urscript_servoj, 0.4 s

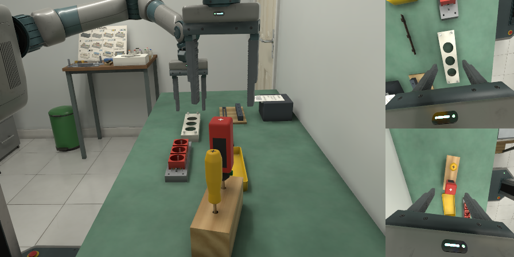R joints 118 29 -116 72 -64 87 -41, 716 -239 269, 0 0 -100, -98 21 0, 94. L joints 106 42 -115 101 99 -74 145, 618 258 90, 0 0 -100, -100 0 0, 80. Torso joints 646. Base. Camera 697 -825 443, -6 93 -37, 100 5 -4
servoj([2.0566, 0.4975, -2.0200, 1.2502, -1.1121, 1.5215, -0.7096]) # right
rq_move(67) # right
servoj([1.8438, 0.7372, -2.0035, 1.7597, 1.7235, -1.2905, 2.5316]) # left
rq_move(95) # left
set_torso([0.646])
set_base([0.000, 0.000, 0.0000])

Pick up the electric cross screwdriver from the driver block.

servoj([2.0558, 0.4973, -2.0202, 1.2498, -1.1124, 1.5209, -0.7098]) # right
servoj([1.8019, 0.7304, -2.0374, 1.7558, 1.6850, -1.2327, 2.5400]) # left
set_base([0.000, 0.000, -0.0003])
